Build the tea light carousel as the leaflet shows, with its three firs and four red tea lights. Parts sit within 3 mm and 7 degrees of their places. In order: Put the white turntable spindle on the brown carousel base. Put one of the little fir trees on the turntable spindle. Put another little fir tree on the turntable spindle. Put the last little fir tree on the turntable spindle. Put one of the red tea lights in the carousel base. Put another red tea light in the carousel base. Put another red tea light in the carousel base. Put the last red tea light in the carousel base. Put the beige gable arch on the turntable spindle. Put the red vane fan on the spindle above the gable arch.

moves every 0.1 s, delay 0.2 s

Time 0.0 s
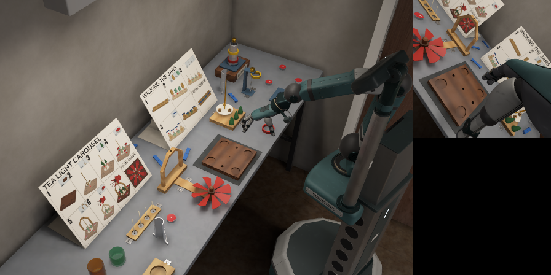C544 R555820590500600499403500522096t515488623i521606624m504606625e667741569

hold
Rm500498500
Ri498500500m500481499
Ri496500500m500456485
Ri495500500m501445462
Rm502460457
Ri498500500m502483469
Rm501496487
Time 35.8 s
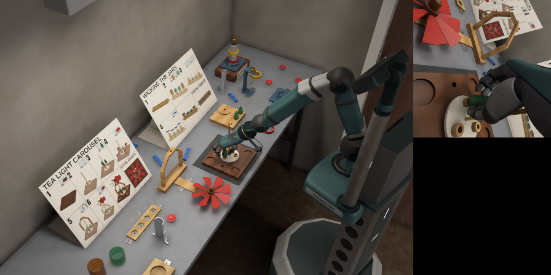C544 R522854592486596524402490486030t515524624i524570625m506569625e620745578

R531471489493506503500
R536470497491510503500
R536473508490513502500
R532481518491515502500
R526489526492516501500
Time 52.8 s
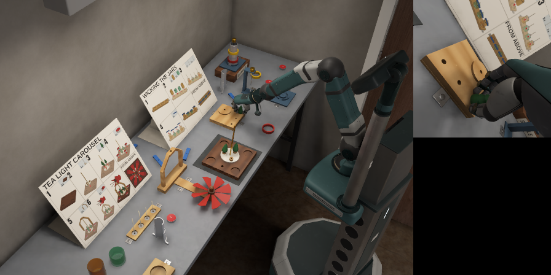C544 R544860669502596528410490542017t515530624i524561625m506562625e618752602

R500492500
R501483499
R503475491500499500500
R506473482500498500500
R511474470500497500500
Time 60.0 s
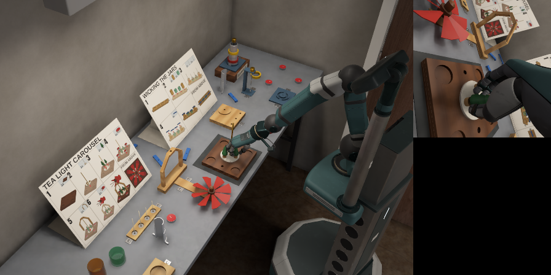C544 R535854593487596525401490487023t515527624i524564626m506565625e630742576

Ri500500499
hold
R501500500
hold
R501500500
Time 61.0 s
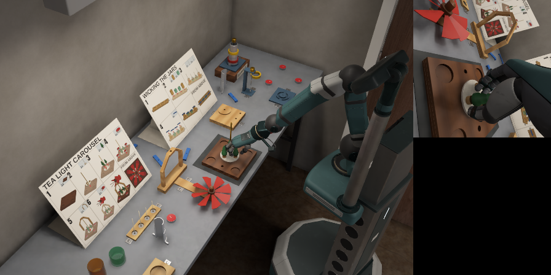C544 R535854593487596525401490487030t515525624i524569625m506570626e631742576

R503480495500499500500
R504474493
R504474494500499500500
R508474497499500500500
R514476500498502500500
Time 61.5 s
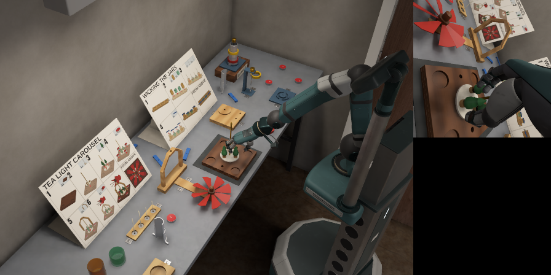C544 R537845590486596525402489486051t515514624i524580625m506579626e640740575

R521480504497505500500
R525485509497507501500
R528490520497510502500
R529493532497514502500
R529495541497516502500
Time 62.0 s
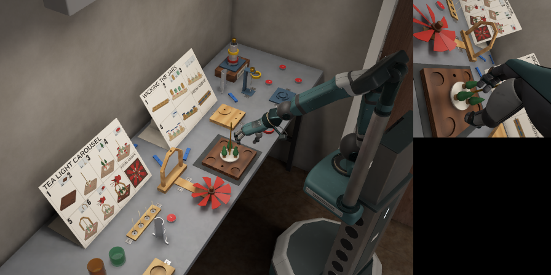C544 R546835592486597522401487494051t515514624i524580625m506580626e653740573

R529497547498518502500
R529498550499519502500
R528499551499519502500
R527500552500519502500
R527500554500519502500
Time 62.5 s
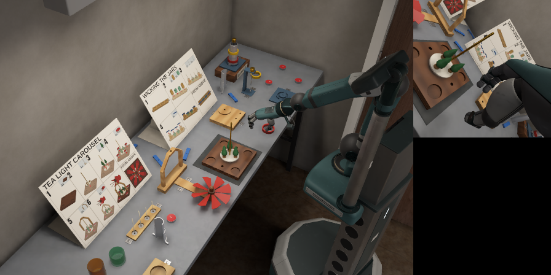C544 R561833613488597521405483525051t515514624i524580625m506580626e664741567

R527500555500519502500
R528500555501518502500
R528500555501518502500
R528501556501518503500
R528502556501517503500
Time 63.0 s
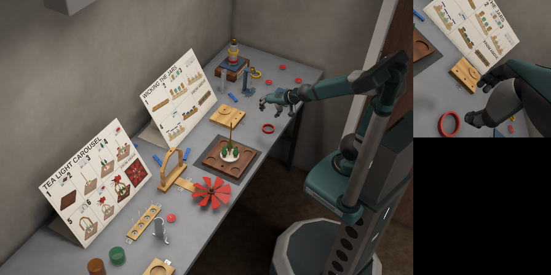C544 R574833639491597523418480554051t515514624i524580625m506580626e660741565

R529503556501517502500
R529503555501516502500
R529504555501515502500
R529505555500514502500
R530507555500514501500
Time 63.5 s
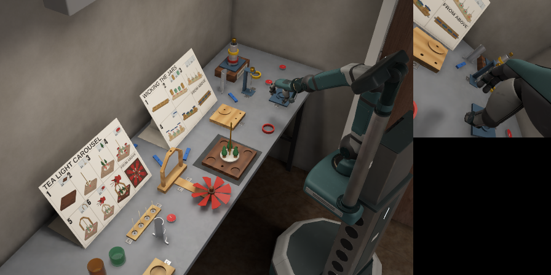C544 R587834666493597525439476576051t515514624i524580625m506580626e651740572

R530508554500513501500
R530509553500513502500
R530511553499512502500
R530512553499511501500
R529513552499511501500
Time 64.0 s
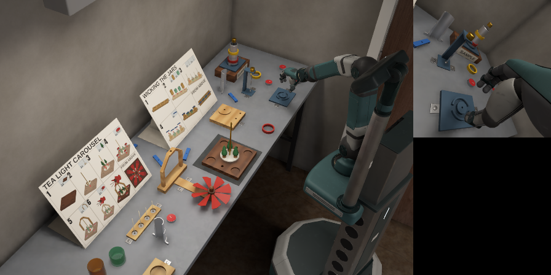C544 R603839696496597524461476589051t515514624i524580625m506580626e644742592

R530515551498510501500
R530517550498510501500
R529519549497509501500
R528519546497508501500
R526518542497507501500
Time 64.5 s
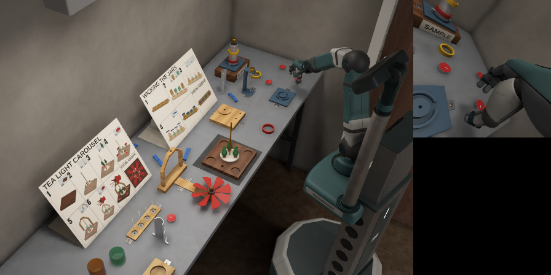C544 R617847721498598519479481596051t515514624i524580625m506580626e642750613

R520515532498506501500
R514511521499504501500
R508506510
hold
hold
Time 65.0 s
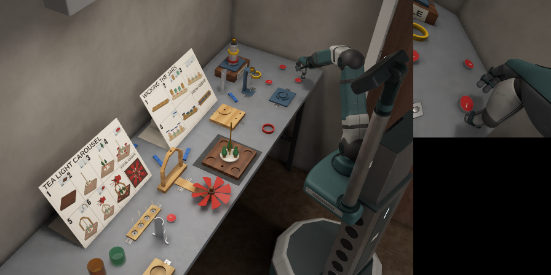C544 R625853735498599515487484598051t515514624i524580625m506580626e644757625

hold
R500504503498500499500
R500509506495500499500
R499514508493500499500
R499517509492500499500
R499518508493500499500
